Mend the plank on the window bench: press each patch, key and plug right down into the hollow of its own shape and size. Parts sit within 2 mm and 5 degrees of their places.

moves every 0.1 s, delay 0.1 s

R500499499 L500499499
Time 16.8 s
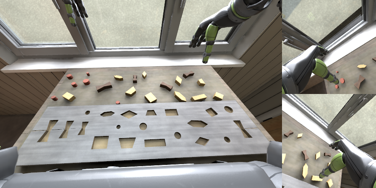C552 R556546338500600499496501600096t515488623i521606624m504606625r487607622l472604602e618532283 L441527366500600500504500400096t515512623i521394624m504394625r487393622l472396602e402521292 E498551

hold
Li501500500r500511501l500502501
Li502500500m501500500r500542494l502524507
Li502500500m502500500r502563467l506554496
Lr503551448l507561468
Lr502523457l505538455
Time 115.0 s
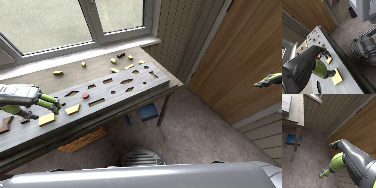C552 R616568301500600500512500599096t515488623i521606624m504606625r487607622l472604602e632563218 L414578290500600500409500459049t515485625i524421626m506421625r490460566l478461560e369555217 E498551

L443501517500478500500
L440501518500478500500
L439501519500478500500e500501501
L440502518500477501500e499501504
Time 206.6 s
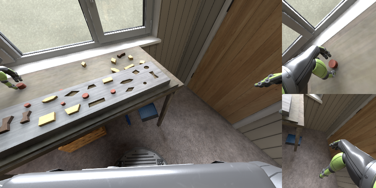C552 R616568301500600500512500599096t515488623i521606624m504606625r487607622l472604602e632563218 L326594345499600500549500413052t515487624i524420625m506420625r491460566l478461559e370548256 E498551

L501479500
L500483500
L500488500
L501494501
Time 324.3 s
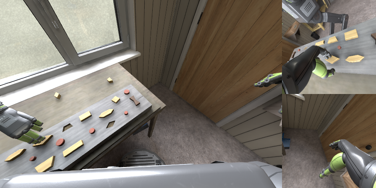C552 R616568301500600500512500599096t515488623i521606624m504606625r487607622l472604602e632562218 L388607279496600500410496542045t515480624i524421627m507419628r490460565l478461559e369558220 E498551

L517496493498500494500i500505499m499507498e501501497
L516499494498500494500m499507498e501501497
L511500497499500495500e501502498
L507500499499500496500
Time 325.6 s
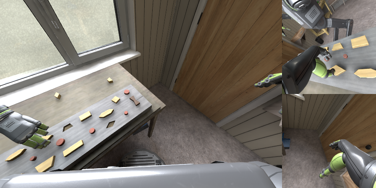C552 R616568301500600500512500599096t515488623i521606624m504606625r487607622l472604602e632563218 L398608274507600497410508543040t515480624i524426626m506426626r490460565l478461559e369560217 E498551

L501507501
L499507501
L498507501
L498509501t500501501
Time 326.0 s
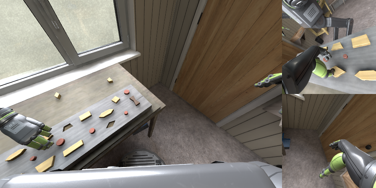C552 R616568301500600500512500599096t515488623i521606624m504606625r487607622l472604602e631563218 L399610274507600498410507543039t515480624i524426626m506426626r490460565l478461559e369560216 E498551

L497511501
L497513500
L497514500t499504502
hold
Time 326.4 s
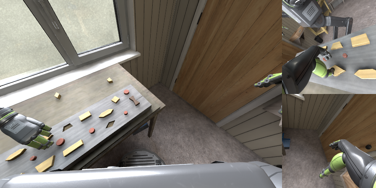C552 R616569301499600500512500599096t515488623i521606624m504606625r487607622l472604602e631563218 L398611274505600499410505543037t516477623i524426626m506426626r490460565l478461559e368560217 E498551

Lt499506502
Lt499508502
hold
L499511499t499510502
L499497499
L497484500t499511502
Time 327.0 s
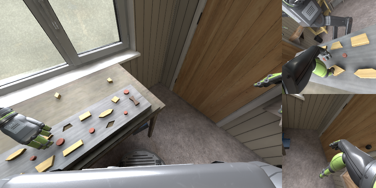C552 R615569301499600500512500599096t515488623i521606624m504606625r487607622l472604602e631563219 L398611275504600499410505543036t515476624i524426626m506426626r490460565l478461559e368560217 E498551

L494483504498500497500t500504501
L493491506t500497500
Lt501495499
L498499502t501495499
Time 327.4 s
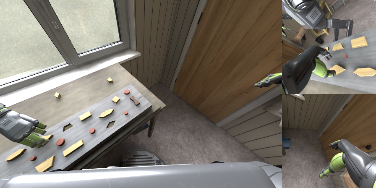C552 R616568301500600500512500599096t515488623i521606624m504606625r487607622l472604602e632563218 L396606275507600497410508542044t514485626i524426626m506426626r490460565l478461559e369559218 E498551

L499500501
hold
L501501501
L504503499
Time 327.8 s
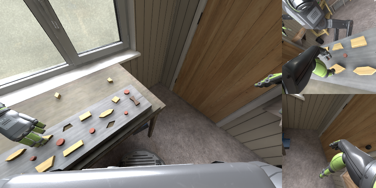C552 R616568301500600500512500599096t515488623i521606624m504606625r487607622l472604602e632563218 L396605275508600497410508542040t515481625i524426626m506426626r490460565l478461559e369559218 E498551

L506506498
L507507497
L507507497
L504507499
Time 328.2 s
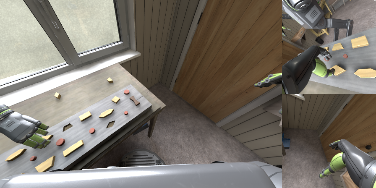C552 R616568301500600500512500599096t515488623i521606624m504606625r487607622l472604602e632563218 L398608274507600497410508542040t515480625i524426626m506426626r490460565l478461559e369560217 E498551

L501507501e500503499
L500507501
L499508501
L498510501500500500500t499500500
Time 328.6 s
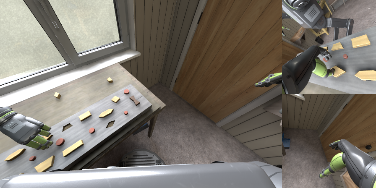C552 R616568301500600500512500599096t515488623i521606624m504606625r487607622l472604602e631562218 L399609274507600497410508542039t516480624i524426626m506426626r490460565l478461559e369560217 E498551

L497512500
L497513500
L497514500t498503501
L498514500t498504501
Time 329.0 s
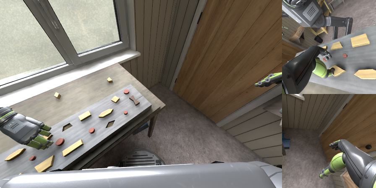C552 R616568301499600500512500599096t515488623i521606624m504606625r487607622l472604602e631562219 L398610274505600498410505542037t516478623i524426626m506426626r490460565l478461559e368560217 E498551

Lt498505502
Lt498506502
Lt498507502
L499511499t498508503
L499497499t497509503
L498483500t497509502
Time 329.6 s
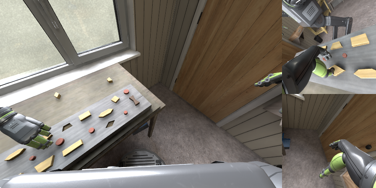C552 R615568301499600500512500599096t515488623i521606624m504606625r487607622l472604602e631562219 L398610274504600498410505542037t515477624i524426626m506426626r490460565l478461559e368560217 E498551

L495483504t499504500
L493492506499501498500t501497499
L495498504t502496499
hold
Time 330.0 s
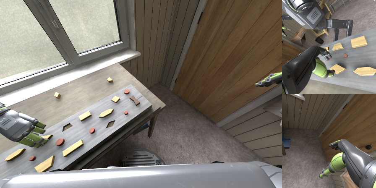C552 R616567301500600500512500599096t515488623i521606624m504606625r487607622l472604602e632562218 L396605275507600497410508543042t514483625i524426626m506426626r490460565l478461559e369559218 E498551

hold
L503503499t500499500
L507506497
L508508496
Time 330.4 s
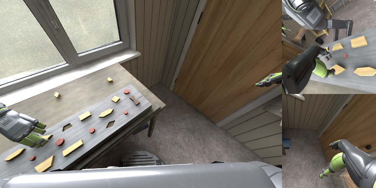C552 R616567301500600500512500599096t515488623i521606624m504606625r487607622l472604602e632562218 L397606275508600496410508543040t515481625i524426626m506426626r490460565l478461559e369559218 E498551

L508508497501499501500
L505507498
L501507500500500500500
L499507501
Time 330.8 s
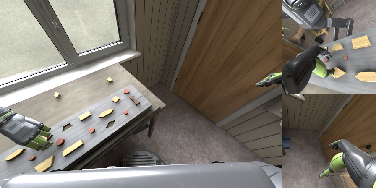C552 R616568301500600500512500599096t515488623i521606624m504606625r487607622l472604602e632562218 L400609273507600497410507542040t515480625i524426626m506426626r490460565l478461559e369559216 E498551

L498508501
L497510501t500501500e501504500
L497512501
L497513501
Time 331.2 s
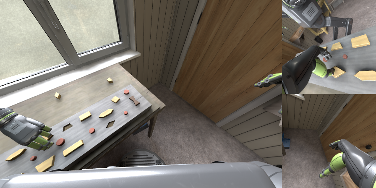C552 R616569301499600500512500599096t515488623i521606624m504606625r487607622l472604602e631563218 L398611274505600498410506543038t515478624i524426626m506426626r490460565l478461559e369561216 E498551

L497514500t499504501
Lt499505502
Lt499507502
hold
Lt498509503
L499511499t498510503
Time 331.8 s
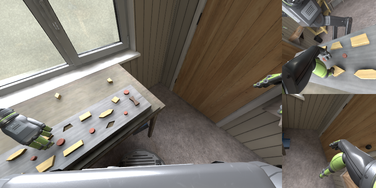C552 R615569301499600500512500599096t515488623i521606624m504606625r487607622l472604602e631563218 L398611274504600499410504543035t516476623i524426626m506426626r490460565l478461559e369561217 E498551

L499497499t498511503
L497484500t498511502
L494484504t500504501
L492492507499500498500t501496499
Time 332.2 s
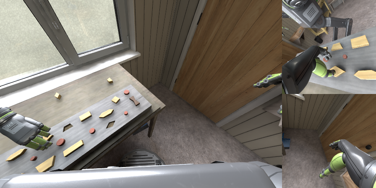C552 R616569301500600500512500599096t515488623i521606624m504606625r487607622l472604602e632563218 L398608273506600498410506542045t514485626i524426626m506426626r490460565l478461559e370561216 E498551

L494498506
L498499503t501495499
hold
hold
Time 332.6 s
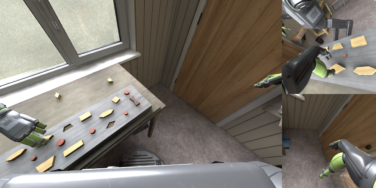C552 R616569301500600500512500599096t515488623i521606624m504606625r487607622l472604602e631563217 L396606275507600497410508542040t515481625i524426626m506426626r490460565l478461559e369560218 E498551

L507502502
L514504504
L516505505
L515506504
